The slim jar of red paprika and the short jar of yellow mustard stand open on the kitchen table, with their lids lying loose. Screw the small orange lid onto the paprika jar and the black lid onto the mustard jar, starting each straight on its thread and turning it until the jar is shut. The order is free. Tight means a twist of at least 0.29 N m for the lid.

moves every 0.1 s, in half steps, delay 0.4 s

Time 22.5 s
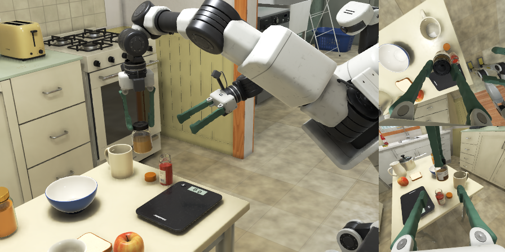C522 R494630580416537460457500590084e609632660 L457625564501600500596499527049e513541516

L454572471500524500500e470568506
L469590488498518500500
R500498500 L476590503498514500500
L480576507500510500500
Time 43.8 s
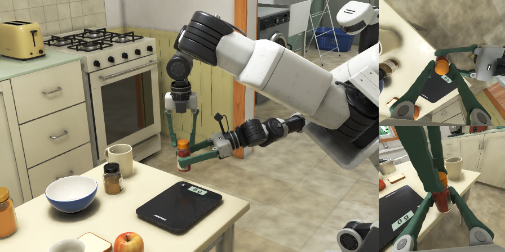C522 R487659574405527484483499599036e615654644 L492646575501600499600499496038e508547507

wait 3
R502500500500500500531 L498498500500500504500
R504500500 L498498500502502504500
R520494503500496496500 L490492495502510504500
R542490506 L479486489500524504500e499500488
R563482514498498498500 L465482480498542502500e495506486
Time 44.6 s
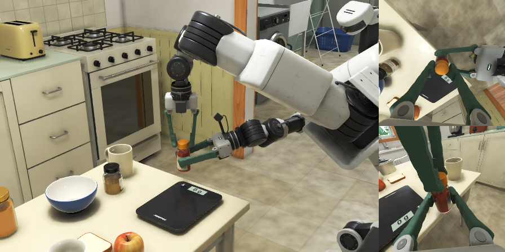C522 R487659574405526484483499599036e615654644 L491646575500600499600500496038e508547507

R575478514 L452488471498556500500e497504484
R565480512 L444504467498564500500
R548486509 L446524469498566500500e489520485
R524492505 L463538480500548500500e482532491
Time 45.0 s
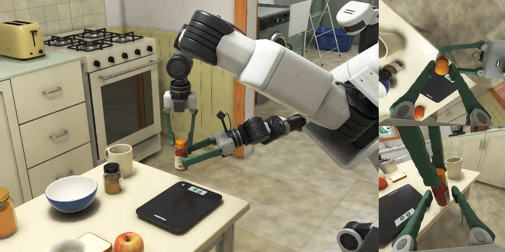C522 R491658575406528482481499598061e617654647 L489645573498600500599502487038e508547505

L484546491500524500500
L498534500500510502500
L502516500
L502504500
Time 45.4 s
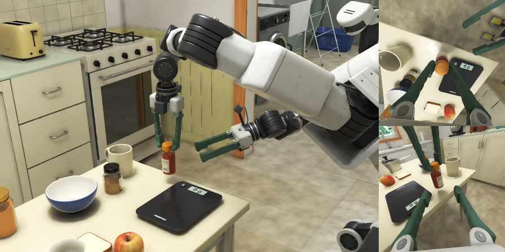C522 R505654578406528482481500598067e624657654 L478645567498600500584502445038e507549502

L500502500
hold
hold
L500498500500500500523
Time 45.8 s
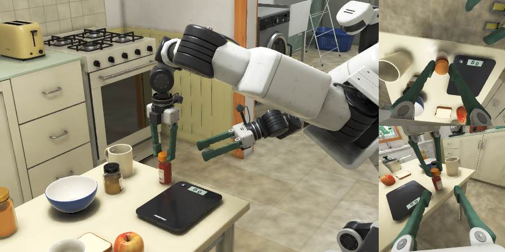C522 R506654578406528482481500598067e625657655 L476652566498600500577502436038e505553501

hold
hold
hold
hold
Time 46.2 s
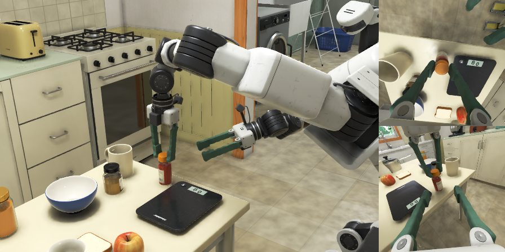C522 R506654578406528482481500598067e625657655 L476653566498600500577502436038e505554501

hold
hold
L502488500500498500500
L502474498502492504500
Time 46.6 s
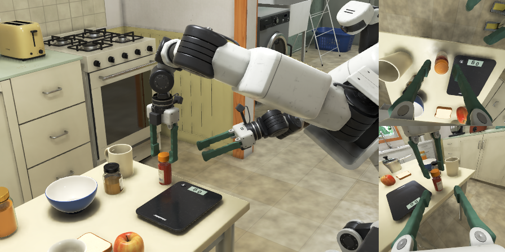C522 R506654578406528482481500598067e625657655 L476653566498600500577502436061e505554501

L506458496509480513500
L512452493517468521500
L517452491525460525500e503504416
L517458489527458526500e501516418
L515466489529460524500e506510428
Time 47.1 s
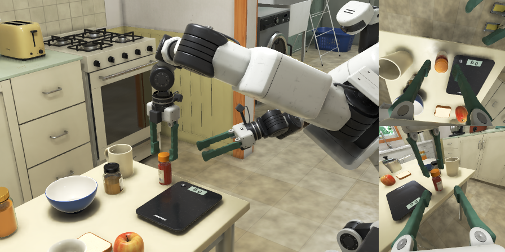C522 R506654578406528482481500598067e625657655 L476650566497600500579503438061e505552500

L515468491531460524500
L518470493535462522500
L517472491533466518500e505516454
L512480493525476513500e498522470
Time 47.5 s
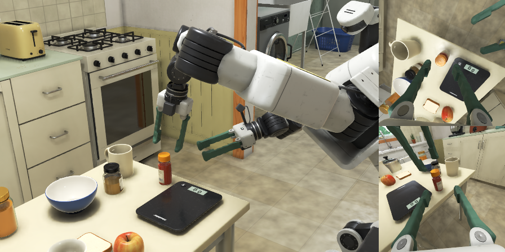C522 R506654578406528482481500598067e625657655 L480640564477597513589526464061e506552484

L506488496518484509500e497518484
L502496498
L502498498502498500500
L500500500
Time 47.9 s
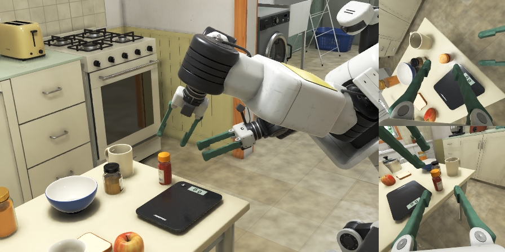C522 R506654578406528482481500598067e625657655 L483634562457586526589546498061e508554472

hold
R500500500
hold
hold
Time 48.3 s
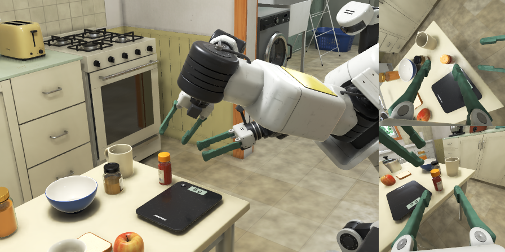C522 R506654578406528482481500598067e624657655 L484632561451582529587549508061e508556470

hold
hold
hold
hold
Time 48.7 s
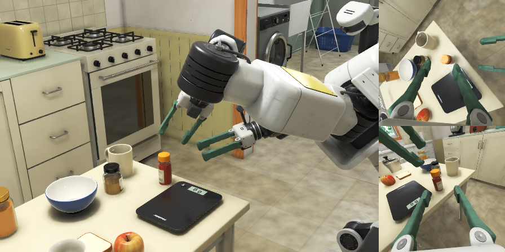C522 R506654578406528482481500598067e624657655 L484632561451582529587549508061e508557470

hold
hold
hold
hold
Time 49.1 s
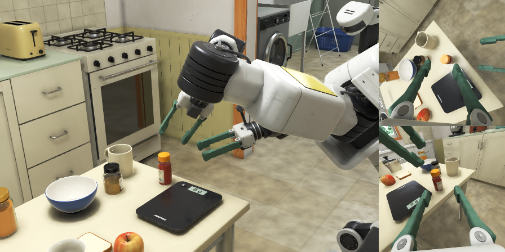C522 R506654578406528482481500598067e624657655 L484632561451582529587549508061e508557470

hold
hold
hold
hold
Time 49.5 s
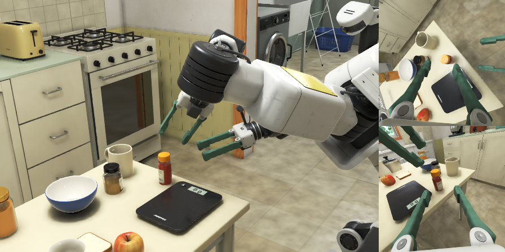C522 R506654578406528482481500598067e624657655 L484632561451582529587549508061e508557470

done
